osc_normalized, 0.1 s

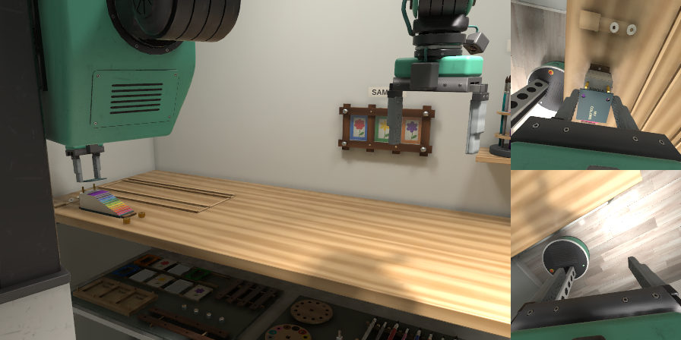R 364 -449 321, 0 0 -100, 0 -100 0, 110. L 234 612 105, -2 -11 -99, 95 31 -5, 57. Base. Camera -258 -757 424, 64 73 -22, 75 -66 -1

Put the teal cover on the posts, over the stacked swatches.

[0.000, 0.000, 0.000, 0.000, 0.000, 0.000, -1.00, 0.000, 0.000, 0.000, 0.000, 0.000, 0.000, 0.13, 0.000, 0.000, 0.000]
